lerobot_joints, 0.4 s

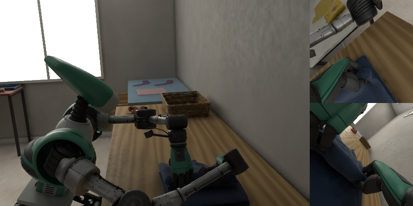R joints 80 34 -34 67 103 -84 -74, 664 -154 851, 20 35 -91, -5 94 35, 0, tips 20 40 123, 24 57 127, 2 53 126, -13 48 122, -28 49 109. L joints 109 -6 -76 72 87 -89 -11, 480 -163 856, 1 38 -92, -3 92 38, 5, tips 18 -37 124, 24 -57 126, 4 -56 125, -13 -51 122, -27 -52 110. Torso joints 100. Base. Camera 358 -1121 1393, 6 97 -24, 100 -7 -4
{"right_j1.pos": 80.0, "right_j2.pos": 33.6, "right_j3.pos": -33.7, "right_j4.pos": 67.1, "right_j5.pos": 102.7, "right_j6.pos": -84.0, "right_j7.pos": -73.7, "right_grip.pos": 0, "right_thumb_x.pos": 20.3, "right_thumb_y.pos": 40.0, "right_thumb_z.pos": 123.5, "right_index_x.pos": 24.2, "right_index_y.pos": 57.4, "right_index_z.pos": 126.8, "right_middle_x.pos": 2.3, "right_middle_y.pos": 52.9, "right_middle_z.pos": 126.0, "right_ring_x.pos": -12.7, "right_ring_y.pos": 47.8, "right_ring_z.pos": 121.8, "right_little_x.pos": -28.0, "right_little_y.pos": 48.7, "right_little_z.pos": 109.3, "left_j1.pos": 109.4, "left_j2.pos": -5.5, "left_j3.pos": -75.9, "left_j4.pos": 72.5, "left_j5.pos": 87.4, "left_j6.pos": -89.0, "left_j7.pos": -11.0, "left_grip.pos": 5, "left_thumb_x.pos": 18.2, "left_thumb_y.pos": -36.9, "left_thumb_z.pos": 123.7, "left_index_x.pos": 24.5, "left_index_y.pos": -57.5, "left_index_z.pos": 126.0, "left_middle_x.pos": 3.7, "left_middle_y.pos": -55.6, "left_middle_z.pos": 125.2, "left_ring_x.pos": -12.8, "left_ring_y.pos": -50.9, "left_ring_z.pos": 122.1, "left_little_x.pos": -27.4, "left_little_y.pos": -51.8, "left_little_z.pos": 109.6, "t1.pos": 100.2, "forward.pos": 0.0, "left.pos": 0.0, "turn_left.pos": 0.0}

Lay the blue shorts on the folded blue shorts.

{"right_j1.pos": 78.6, "right_j2.pos": 34.5, "right_j3.pos": -31.7, "right_j4.pos": 63.7, "right_j5.pos": 105.5, "right_j6.pos": -85.5, "right_j7.pos": -77.3, "right_grip.pos": 0, "right_thumb_x.pos": 19.5, "right_thumb_y.pos": 71.0, "right_thumb_z.pos": 107.5, "right_index_x.pos": 19.1, "right_index_y.pos": 34.5, "right_index_z.pos": 116.7, "right_middle_x.pos": 4.4, "right_middle_y.pos": 42.2, "right_middle_z.pos": 120.6, "right_ring_x.pos": -12.6, "right_ring_y.pos": 47.3, "right_ring_z.pos": 121.6, "right_little_x.pos": -27.9, "right_little_y.pos": 48.7, "right_little_z.pos": 109.3, "left_j1.pos": 112.9, "left_j2.pos": -11.3, "left_j3.pos": -80.9, "left_j4.pos": 65.0, "left_j5.pos": 90.8, "left_j6.pos": -87.2, "left_j7.pos": -12.2, "left_grip.pos": 0, "left_thumb_x.pos": 19.2, "left_thumb_y.pos": -69.2, "left_thumb_z.pos": 107.6, "left_index_x.pos": 20.0, "left_index_y.pos": -38.2, "left_index_z.pos": 117.3, "left_middle_x.pos": 4.5, "left_middle_y.pos": -46.0, "left_middle_z.pos": 120.5, "left_ring_x.pos": -11.3, "left_ring_y.pos": -46.3, "left_ring_z.pos": 119.2, "left_little_x.pos": -27.5, "left_little_y.pos": -52.1, "left_little_z.pos": 109.6, "t1.pos": 100.5, "forward.pos": 0.0, "left.pos": 0.2, "turn_left.pos": 0.0}
